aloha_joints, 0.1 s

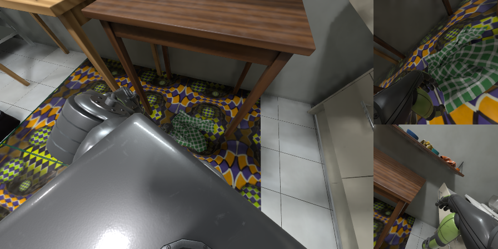R joints 104 55 -52 119 80 -83 49, 438 -160 875, 36 22 -91, 87 28 41, 90, tips 15 -6 124, 21 99 125, 4 99 125, -13 100 122, -28 98 106. L joints 31 47 -116 68 -27 -40 150, 287 390 84, -2 0 -100, -94 -34 2, 45, tips 15 -16 124, 21 -77 126, 4 -77 126, -13 -77 122, -28 -79 109. Torso joints 8. Base. Head 40 62. Camera 69 42 958, 36 30 -88, 64 -77 0
[0.543, 0.816, -2.021, 1.187, -0.475, -0.702, 2.617, 0.47, 0.015, -0.016, 0.124, 0.021, -0.077, 0.126, 0.004, -0.077, 0.126, -0.013, -0.077, 0.122, -0.028, -0.079, 0.109, 1.817, 0.961, -0.911, 2.079, 1.396, -1.455, 0.848, 0.94, 0.015, -0.006, 0.124, 0.021, 0.099, 0.125, 0.004, 0.099, 0.125, -0.013, 0.100, 0.122, -0.028, 0.098, 0.106, 0.008, 0.000, 0.000, 0.000, 0.698, 1.080]

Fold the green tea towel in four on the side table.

[0.486, 0.720, -1.987, 1.010, -0.516, -0.644, 2.677, 0.48, 0.014, -0.016, 0.124, 0.022, -0.078, 0.126, 0.004, -0.076, 0.125, -0.013, -0.077, 0.122, -0.028, -0.079, 0.109, 1.817, 0.962, -0.911, 2.079, 1.395, -1.455, 0.848, 0.95, 0.015, -0.007, 0.124, 0.021, 0.099, 0.125, 0.004, 0.100, 0.125, -0.013, 0.099, 0.122, -0.028, 0.099, 0.105, 0.008, 0.000, 0.000, 0.000, 0.700, 1.080]
